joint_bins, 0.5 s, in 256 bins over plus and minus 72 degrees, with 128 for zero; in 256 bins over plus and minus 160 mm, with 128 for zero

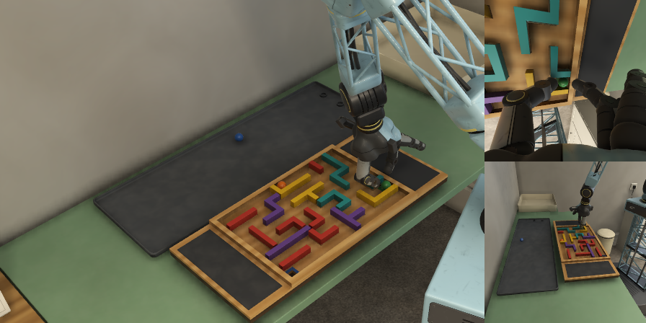R joints -5 38 -36 136 23 12 62, 425 -273 85, -10 -26 -96, -32 -91 28, 26, tips 0 -26 176, 30 115 166, 0 23 178, -30 115 165. Torso joints 548. Base. Camera -21 1083 1231, 42 -67 -61, -88 -48 -7

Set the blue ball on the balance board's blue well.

132 135 133 102 126 146 124 55 128 126 128 128 133 124 128 129 128 128 132 125 128 128 128 128
